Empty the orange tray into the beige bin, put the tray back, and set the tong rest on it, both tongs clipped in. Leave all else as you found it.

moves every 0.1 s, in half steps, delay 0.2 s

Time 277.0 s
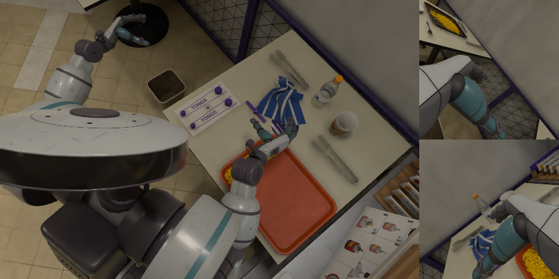C570 R572738353502541591600497500119t521486652i530630654m506630655e521762199 L441740459593533517519498402119t521514652i530370654m506370654e350747320

hold
B497502498
B490506492
B481511483
B471517474
B462523466
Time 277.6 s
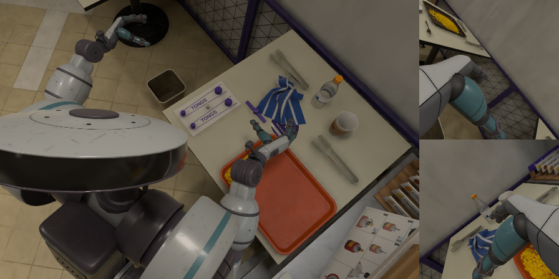C570 R571739350503541591600497498119t521486652i530630654m506630655e519762198 L442740459593534516517498402119t521514652i530370654m506370654e349747320

B455528459
B449532454
B445535450
B443537448
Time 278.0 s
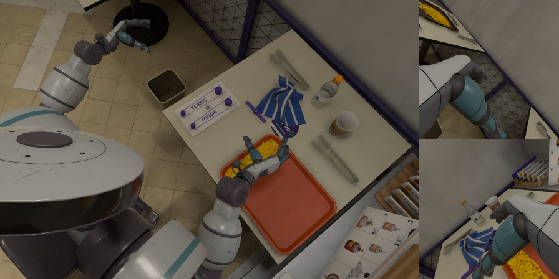C570 R562738329512541590599497488119t521486652i530630654m506630655e498762185 L445740451594533506507498400119t521514652i530370654m506370654e340747323

B442538447
B443537448
B445535450
B449532454
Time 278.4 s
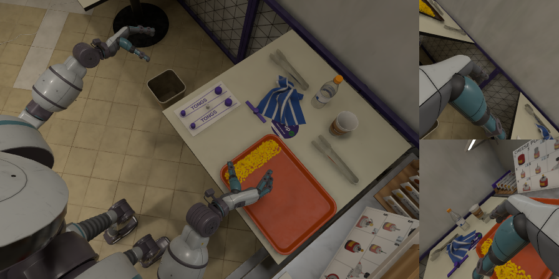C570 R545738302526541588596497473119t521486652i530630654m506630655e460762169 L447739439594533492492498400119t521514652i530370654m506370654e325747329

B454529459
B462524465
B470518472
B479513481
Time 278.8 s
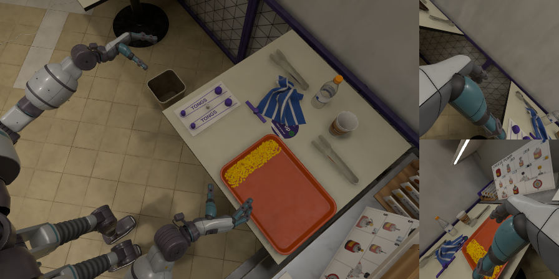C570 R527738280537541583592497461119t521486652i530630654m506630655e424762159 L448739430592533480479498402119t521514652i530370654m506370654e312747336

B488507490
hold
hold
hold
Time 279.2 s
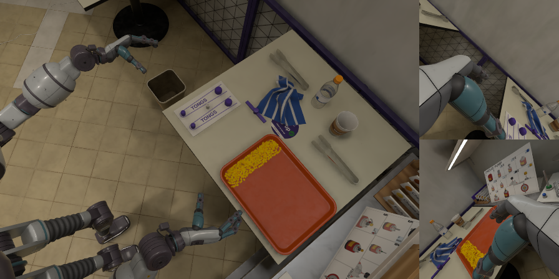C570 R520738273541541581590497456119t521486652i530630654m506630655e408762157 L448739426591533475474498403119t521514652i530370654m506370654e307747340

hold
hold
hold
hold
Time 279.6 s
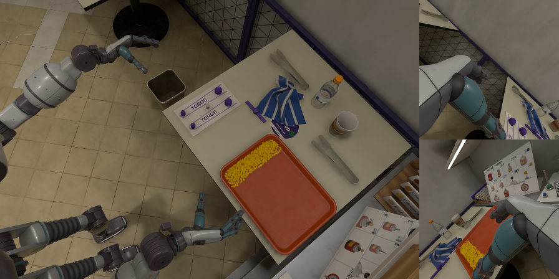C570 R521738273541541581590497456119t521486652i530630654m506630655e408762157 L449740426591533475474498403119t521514652i530370654m506370654e307747340

hold
R500502500 L500502500
R497514499e497510499 L497516499e496508502
R497534499499500503500e496526497 L497536499499500503500e492522502
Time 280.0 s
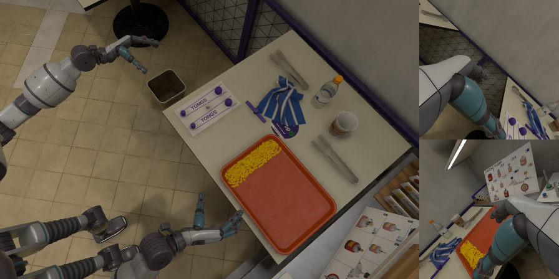C570 R520738273541541581590497456119t521486652i530630654m506630655e408762157 L449740426591533475474498403119t521514652i530370654m506370654e307747340

R497552499e496540500 L497554499e490534503
R500554500e492546502 L500552500e493538503
R500550500e492546502 L500550500e493540503
R500540500e497544504 L500540500e495538504
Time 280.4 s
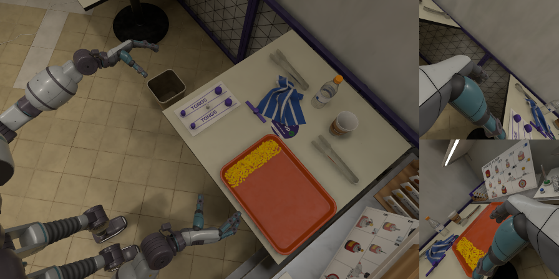C570 R520747273541542581590498456119t521486652i530630654m506630655e407766156 L448748426590535475474497403119t521514652i530370654m506370654e306750341

R501534502e501542502 L501534502e496536506
R503532501501500497500e504542503 L503532501501500497500e496536506
R503524501e510544502 L504524503e497536508
R503510501e510530502 L501510502e499524507
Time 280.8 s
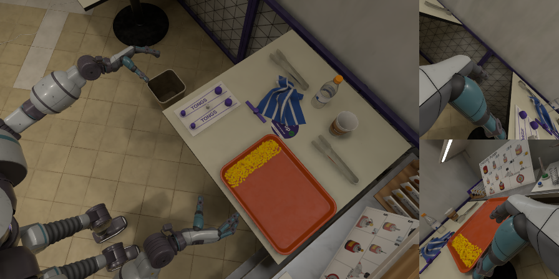C570 R520755273541542581590498456119t521486652i530630654m506630655e406776157 L448757426591534475474497403119t521514652i530370654m506370654e304758341

L501496502e500508504
hold
hold
hold
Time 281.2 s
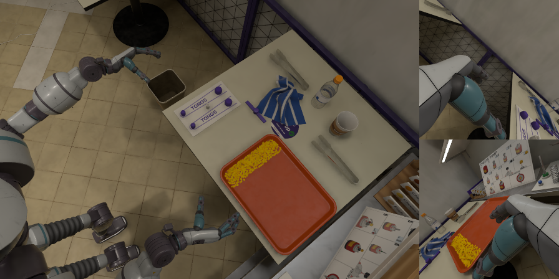C570 R520757273541541581590497456119t521486652i530630654m506630655e408782157 L449758426591533475474498403119t521514652i530370654m506370654e304763343

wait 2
Li502500500m501500500
Li503500500m502500500
Li503500500m503500500
hold
